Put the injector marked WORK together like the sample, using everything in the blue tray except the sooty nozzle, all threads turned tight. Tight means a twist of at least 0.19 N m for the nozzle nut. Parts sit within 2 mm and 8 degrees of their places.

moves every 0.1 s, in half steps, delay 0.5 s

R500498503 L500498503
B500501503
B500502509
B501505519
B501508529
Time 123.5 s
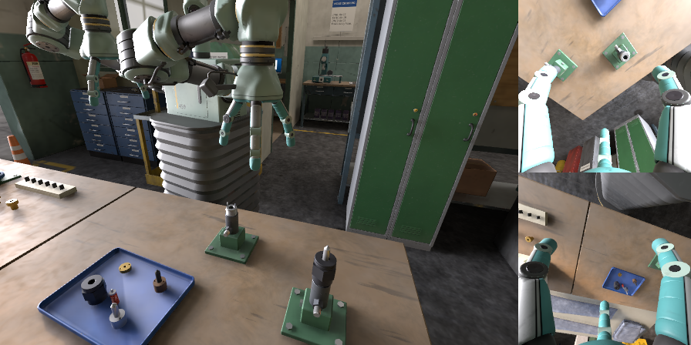C525 R401521420500600500585500448142t500418647i571541647m429541647e345481457 L498536363500600500415500552142t500582647i571459647m429459647e438497393

B502510538
B502512547
L504498502 B502514555
B502516562
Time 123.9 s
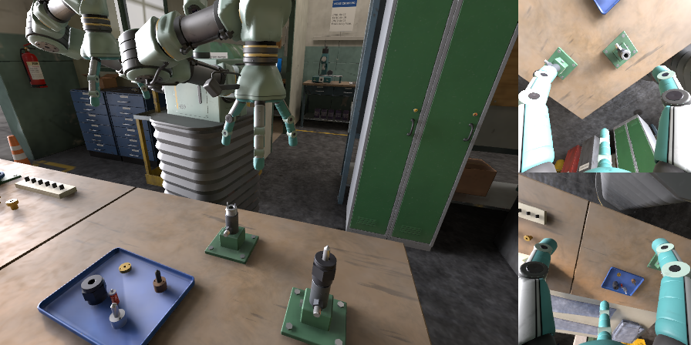C525 R402521419500600500586500449142t500418647i571541647m429541647e345481456 L501536364500600500414500551142t500582647i571459647m429459647e440497393

B502518568
B502520574
B502521578
B502521581
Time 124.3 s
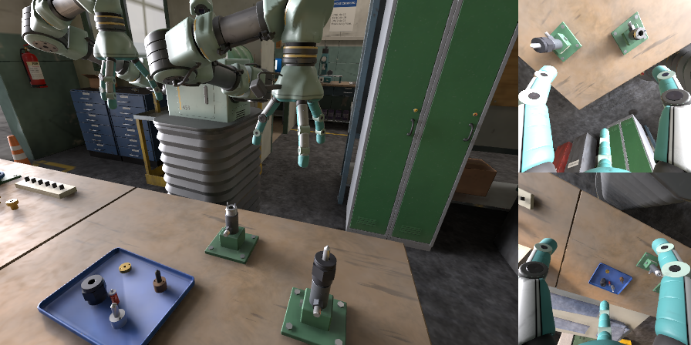C525 R416521411500600500592500460142t500418647i571541647m429541647e354481443 L520536368500600500408500540142t500582647i571459647m429459647e454497390

B502522583
B503522584
B503522584
B502521583
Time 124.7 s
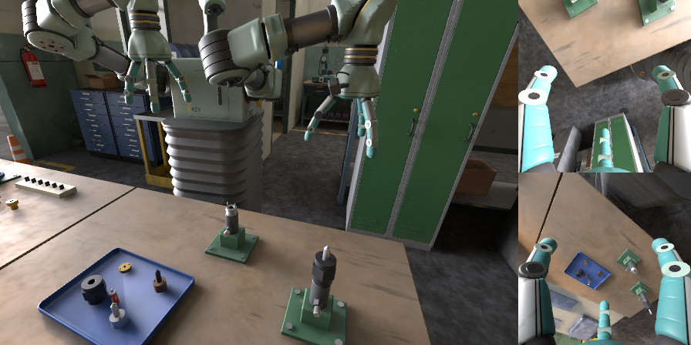C525 R441521401500600500598500479142t500418647i571541647m429541647e373481421 L552536380500600500402500521142t500582647i571459647m429459647e482497389

B502521580
B502520576
B502519571
B502517565
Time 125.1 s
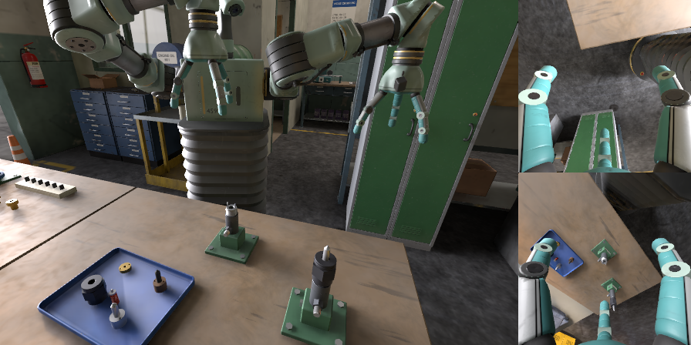C525 R474521397500600500600500504142t500418647i571541647m429541647e402481399 L587536403500600500400500496142t500582647i571459647m429459647e516497394

B502515559
B502513551
B502511543
B501509533
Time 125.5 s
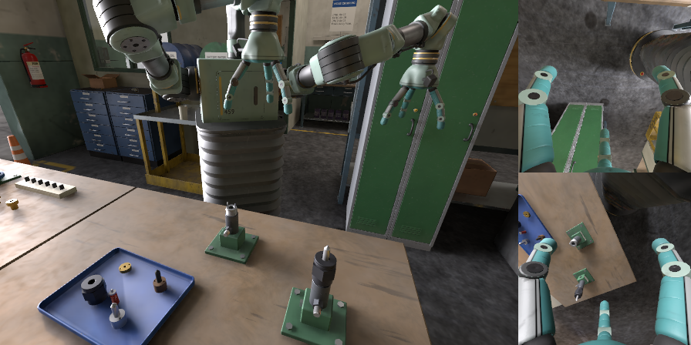C525 R504521400500600500596500526142t500418647i571541647m429541647e435481386 L613536432500600500404500474142t500582647i571459647m429459647e546497407

B501506524
B500504514
hold
hold
